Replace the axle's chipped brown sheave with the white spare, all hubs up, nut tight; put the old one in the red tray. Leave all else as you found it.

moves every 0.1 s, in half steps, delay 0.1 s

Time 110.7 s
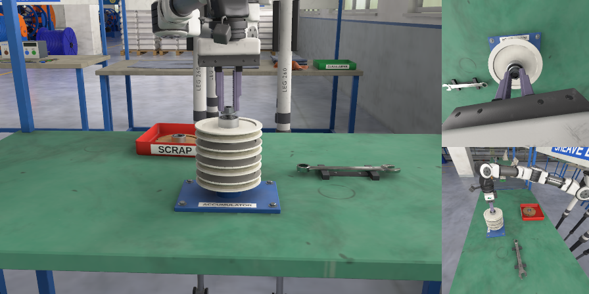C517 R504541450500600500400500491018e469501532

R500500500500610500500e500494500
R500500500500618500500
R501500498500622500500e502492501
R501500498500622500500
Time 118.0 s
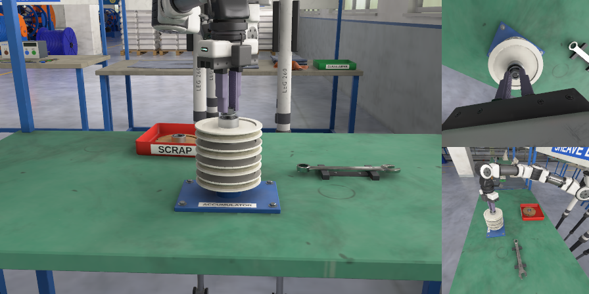C517 R504542450500600500582500557018e469498532

R501500498500622500500
R501500498498622499500e500494500
R501500498498624499500e499492502
R501500498500624500500
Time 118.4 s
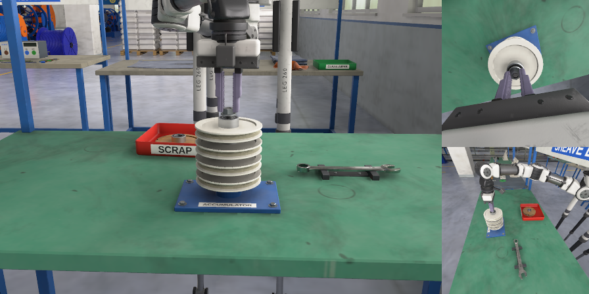C517 R504542450500600500596500472018e469497533

R501500498500622500500e503488502
R501500498500622500500
R499500497500622500500e502488504
R500500500500620500500
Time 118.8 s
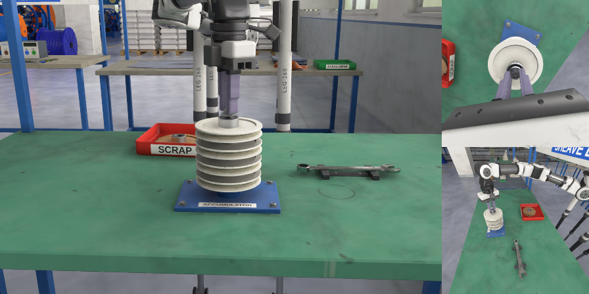C517 R504542450500600500538500407018e470495533

R500500500500616500500e501488503
R500500500500602500513
R500500500500564500500
hold
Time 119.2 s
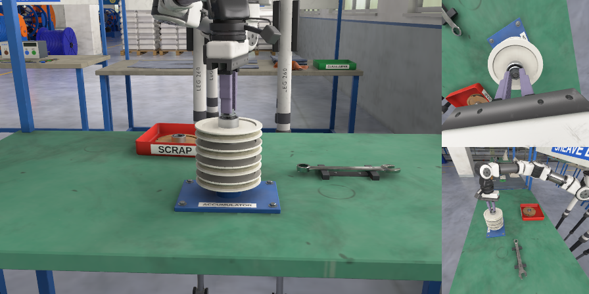C517 R504542450500600500462500407018e470493533

hold
hold
hold
R500500500500494500500
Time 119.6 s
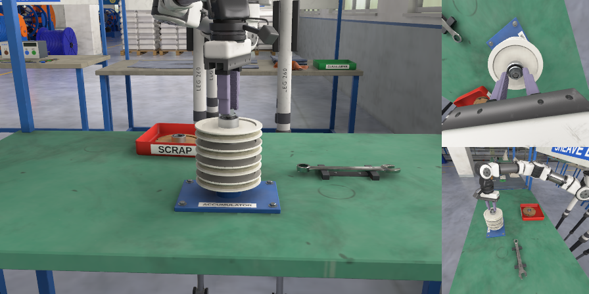C517 R504542450500600500458500409031e470493533

R500500500500458500500
R500500500500418500500e500504500
R498502499500392500500
R500500500499382502500e498506499
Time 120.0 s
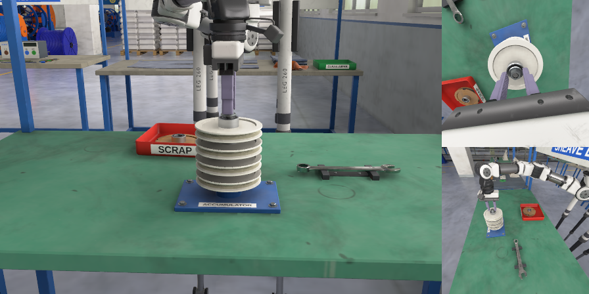C517 R504542450500600500497500400031e470494533

R500500500500378500500
R500500500500378500500e498508499
R500502500500378500500
R500500500500378500500e498506499
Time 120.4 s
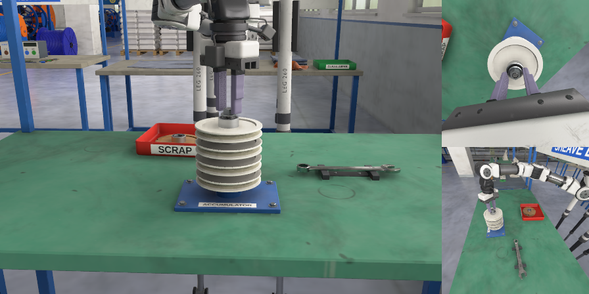C517 R504542450500600500576500435031e469496533

R500500500500378500500
R500500500500378500500
R500500500500378500500e501504498
R500500500500378500500
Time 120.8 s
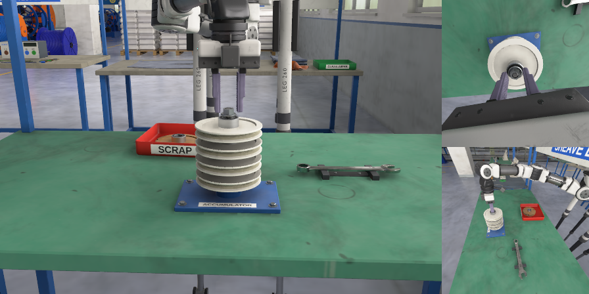C517 R504542450500600500598500518031e469498532

R500498500500378500500
R500500500500378500500e501504498
R500502500500378500500
R500500500499378502500
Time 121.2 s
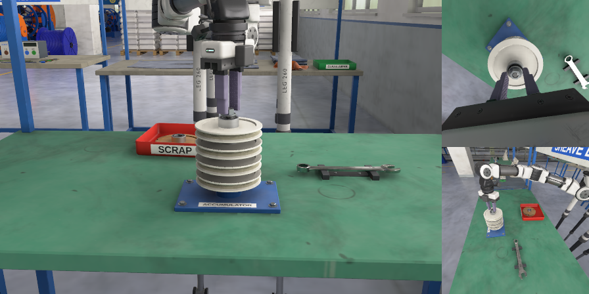C517 R504542450500600500548500588031e469499532

R500500500500378500500e501502498
R501500498500378500500
R500500500500378500500
R500500500500378500500e500504500
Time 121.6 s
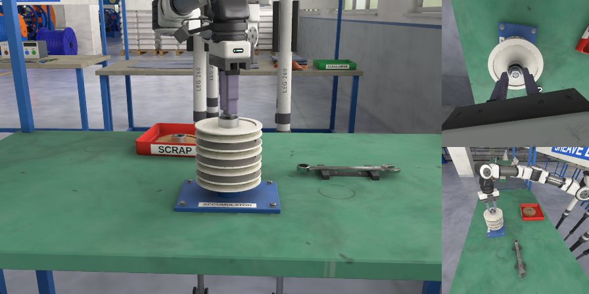C517 R504542450500600500462500592031e469500532

R500500500500378500500
R500500500500378500500
R500502500500384500500e499502502
R500500500498398499469
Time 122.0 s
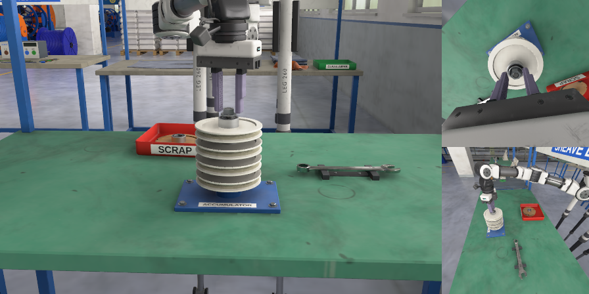C517 R504542450500600500404500528031e469502531

R500498500500438500500
R500500500500476500500
hold
hold
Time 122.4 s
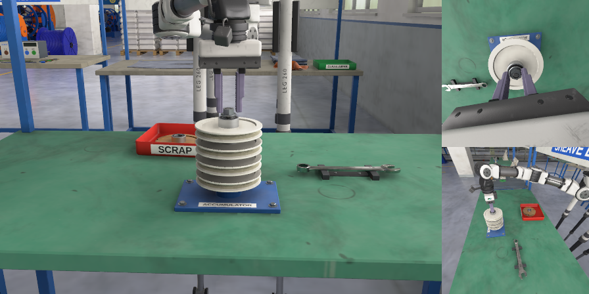C517 R504542450500600500400500490019e469502531

hold
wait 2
R500500500500542500500
R500500500500586500500e499496502
R502500501500612500500
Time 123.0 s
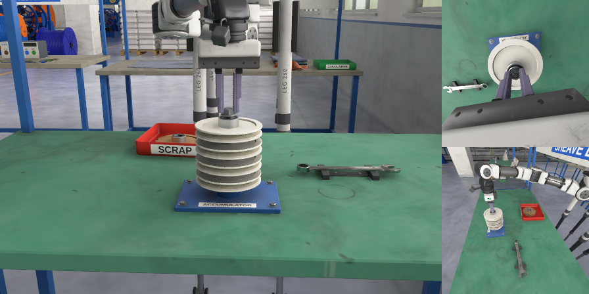C517 R504542450500600500400500501018e469502532

R502500501500618500500e499494502
R502500501500622500500
R502500501500622500500e499492502
R502500501500622500500
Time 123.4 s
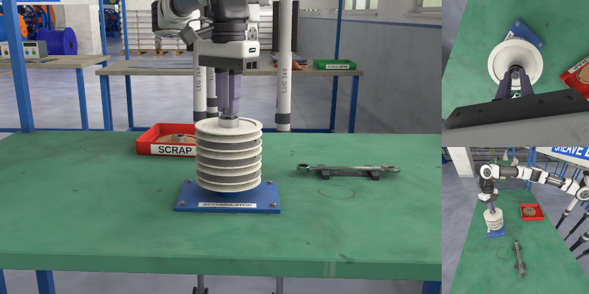C517 R504542450500600500435500576018e469501532

R503500499500622500500e501492503
R503500499500622500500
R503500499500622500500e501494503
R503500499500622500500
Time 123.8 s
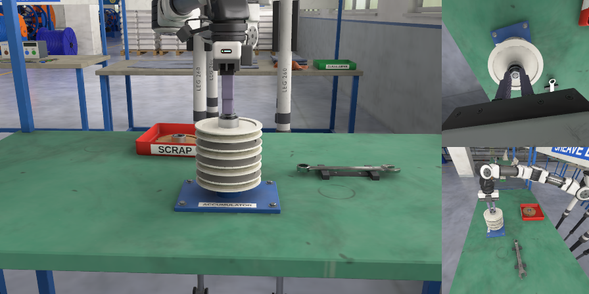C517 R504542450500600500518500598018e469500532

R501500498500622500500e501492503
R501500498500622500500
R501500498500622500500e501490503
R501500498500622500500
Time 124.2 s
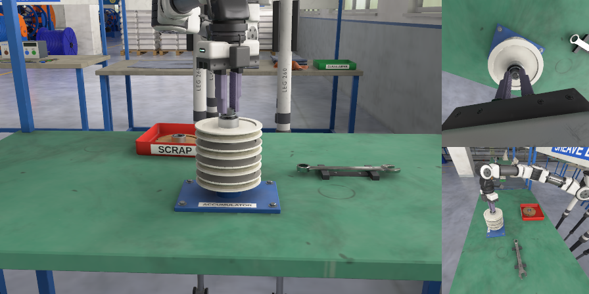C517 R504542450500600500588500548018e469499532

R501500498500622500500e502492501
R501500498500622500500
R501500498500622500500e503488502
R501500498500624500500
